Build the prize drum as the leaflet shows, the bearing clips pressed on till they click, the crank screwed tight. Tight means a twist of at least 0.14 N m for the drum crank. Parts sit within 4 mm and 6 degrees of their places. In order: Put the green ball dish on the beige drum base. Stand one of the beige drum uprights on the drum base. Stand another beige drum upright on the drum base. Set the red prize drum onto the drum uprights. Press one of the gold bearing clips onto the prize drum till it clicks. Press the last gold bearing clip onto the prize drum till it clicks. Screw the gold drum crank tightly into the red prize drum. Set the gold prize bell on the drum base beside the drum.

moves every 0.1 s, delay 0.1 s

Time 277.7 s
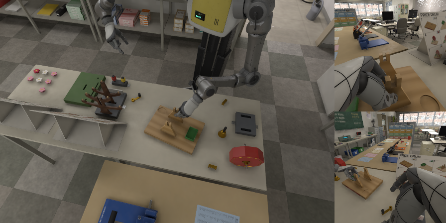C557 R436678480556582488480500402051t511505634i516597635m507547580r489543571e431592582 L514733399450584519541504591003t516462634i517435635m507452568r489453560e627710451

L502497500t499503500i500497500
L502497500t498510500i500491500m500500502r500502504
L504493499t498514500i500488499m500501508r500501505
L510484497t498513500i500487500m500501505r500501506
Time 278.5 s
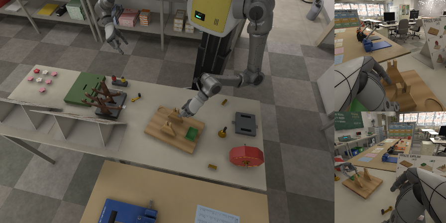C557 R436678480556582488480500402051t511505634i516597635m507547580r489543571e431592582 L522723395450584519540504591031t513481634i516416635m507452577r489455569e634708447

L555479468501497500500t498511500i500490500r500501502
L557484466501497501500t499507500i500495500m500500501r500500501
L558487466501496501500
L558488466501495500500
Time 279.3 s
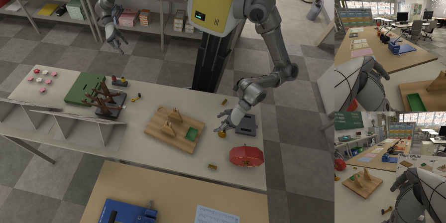C557 R436678480556582488480500402051t511505634i516597635m507547580r489543571e431592582 L568709366447583515530502595051t511495634i516403635m506453580r489457571e670687439

L558489466501495501500
L557489466500495500500
L557489465500496500500
L557490465501496500500
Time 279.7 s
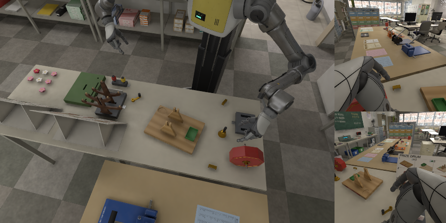C557 R436678480556582488480500402051t511505634i516597635m507547580r489543571e431592582 L592704351445583513523501597051t511495634i516403635m506453580r489457571e683673438

L554491467500496500500
L549495469500496500500
L539502474
L521512482500498500500
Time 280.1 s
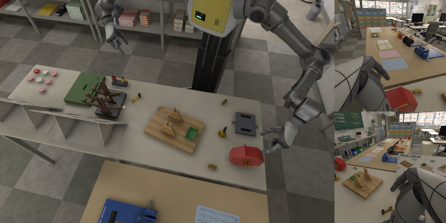C557 R436678480556582488480500402051t511505634i516597635m507547580r489543571e431592582 L615701336444582511518500598051t511495634i516403635m506453580r489457571e689661434

L507516490
L501511497500499499500
hold
hold
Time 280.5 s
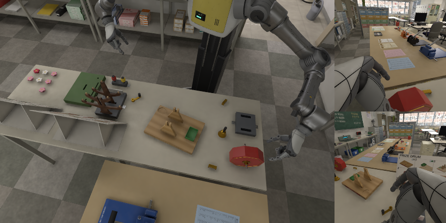C557 R436678480556582489480500402051t511505634i516597635m507547580r489543571e431592582 L620706330443582510517499599051t511495634i516403635m506453580r489457571e687661432

hold
hold
L499499501
hold
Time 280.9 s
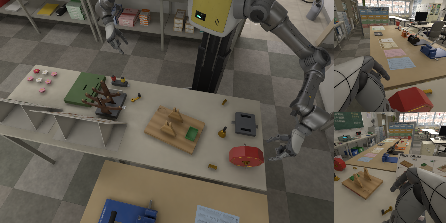C557 R436678480556582489480500402051t511505634i516597635m507547580r489543571e431592582 L620706330444582510516499599051t511495634i516403635m506453580r489457571e687661432

L499498501
hold
hold
hold
L492511503i500501500
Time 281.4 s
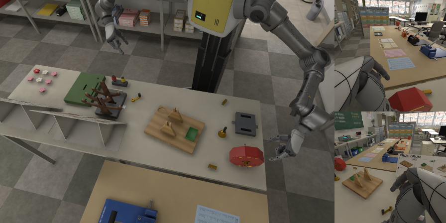C557 R436678480556582489480500402051t511505634i516597635m507547580r489543571e431592582 L620706330444582510516499599051t511495634i516403635m506453580r489457571e687661432

L483524504t500493500i500507500m500500499r500500499
L479530504t500499500i500502500m500501500r499500500
L480529504499500500500t500499500r500500501
L483524504r500500501
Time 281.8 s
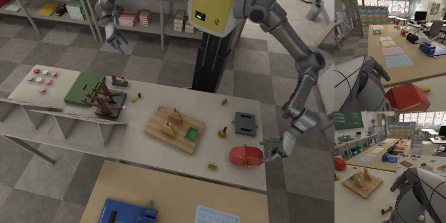C557 R436678480556582489480500402051t511505634i516597635m507547580r489543571e431592582 L614715331444582510517499599045t512491634i516408635m506453580r489457571e683667432

L487517504
L494509503m500499500
hold
hold
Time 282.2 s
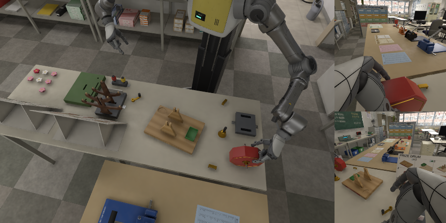C557 R436678480556582489480500402051t511505634i516597635m507547580r489543571e431592582 L608723332444582510517500599047t512493634i516406635m506453580r489457572e679673432

hold
Lt500497500i500504500
Lt500496500i500506500
hold
Lt500496500i500505500
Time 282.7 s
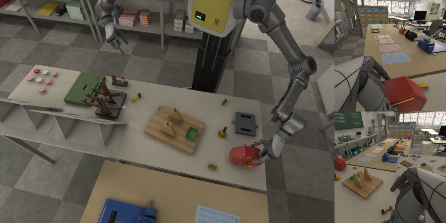C557 R436678480556582489480500402051t511505634i516597635m507547580r489543571e431592582 L608723332444582509517500599043t512490634i516410635m506453580r489457572e679673432

Li500505500
Lt500497500i500505500
Lt500497500i500505500
Li501500500
Lt500498500i500499500
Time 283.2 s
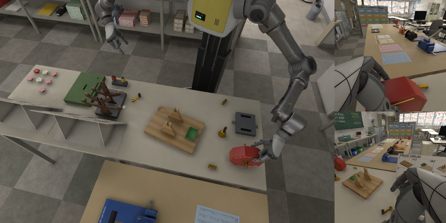C557 R436678480556582489480500402051t511505634i516597635m507547580r489543571e431592582 L608723332444582509517500599036t513486634i516416635m506453580r489457572e679673432

L500499501t500498500
Lt501497500
Lt500494499i501508499m500500499r500500499
Lt502477496i503525495m500500497r500500497
Lt503462490i505539489m500500496
L500492501t504458487i505541486r500500497
L499480502t504456486i505542485m500500497r500500497
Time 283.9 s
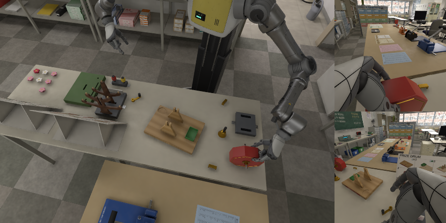C557 R436678480556582489480500402051t511505634i516597635m507547580r489543571e431592582 L608723332444582509517500599032t513483634i518418635m506452577r489457569e679673432

L491468506500501500500t505456486m500500497r500500497
L478460513500502500500t505456486m500500497r500500497
L463461521500503501500t505456486m501500497r500499497
L452468526500504501500t505456485m501500497r500499497
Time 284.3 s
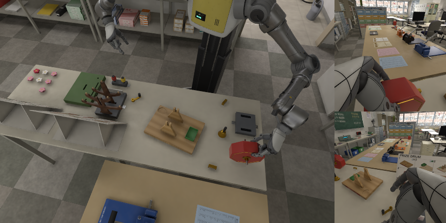C557 R436677480556582489480500402051t511505634i516597635m507547580r489543571e431592582 L602710336444582510518500598032t513483634i515418635m506452574r489456566e681671432

L446475529500505500500t505456485m500500497r500499497
L443478530500505500500t504456485m500500497r500499497
L443480531500505501500t504456486m500500497
L444480531500505501500t504457486m500499498r500499498
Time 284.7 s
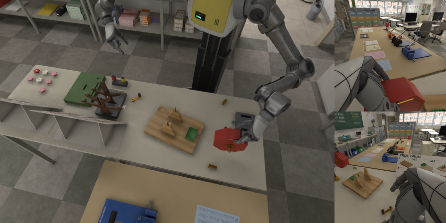C557 R436678480556582489480500402051t511505634i516597635m507547580r489543571e431592582 L578700348445583513524500597031t513483634i515417635m507452570r489455562e676675429

L444480531500505501500t504457486m500499498r500499499
L443480530500506501500t504457486r500499499
L443481530500506501500t504457486
L444480530500505500500t504457486
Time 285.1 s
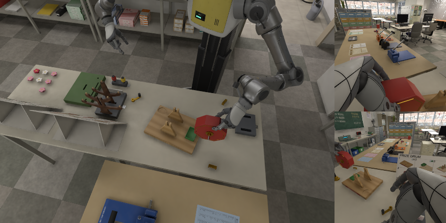C557 R436678480556582489480500402051t511505634i516597635m507547580r489543571e431592582 L554692361446582517531501595032t513483634i515418635m507451567r489454560e663681422

L444481531501505500500t504457486
L444481531501505501500t503457486
L444486531500505501500t503457486
L445494531500505500500t503457486
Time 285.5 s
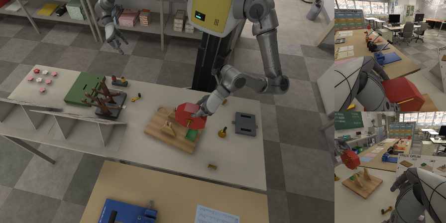C557 R436678480556582489480500402051t511505634i516597635m507547580r489543571e431592583 L530685375447582521538500593032t513483634i515418635m507451567r489454560e644686413

L452509527500505501500t503457486
L466526519500504501500t503457486
L481535511t503457486
L494534505500502501500t503457486
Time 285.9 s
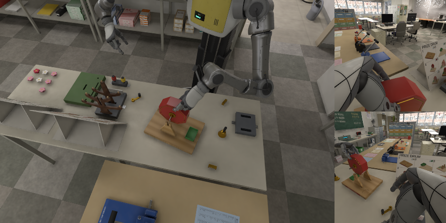C557 R436678480556582489480500402051t511505634i516597635m507547580r489543571e431592583 L511692385449582524543500590032t513483634i515418635m507451567r489454560e626692413

L501525502t503457486
L503511500t503457486
Lt503457486
Lt503457486
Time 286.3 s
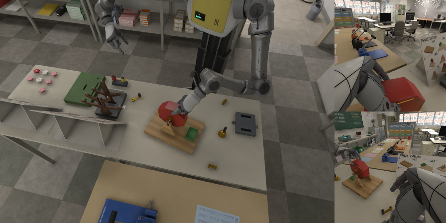C557 R436678480556582488480500402051t511505634i516597635m507547580r489543571e431591583 L510701386449582525545501589032t513483634i515418635m507451567r489454560e626696418

Lt502457486
Lt502457486
Lt502457486
L503498500t502457486
